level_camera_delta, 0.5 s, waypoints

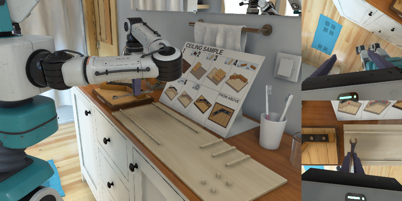R -61 342 997, 0 100 1, 36 1 -93, 13. L -649 216 1182, 1 100 0, 90 -1 -43, 128. Base. Camera 439, 0 36 93, 100 1 0

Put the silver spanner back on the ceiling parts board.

R604500339498495500487 L500500500500500500500 B500500500
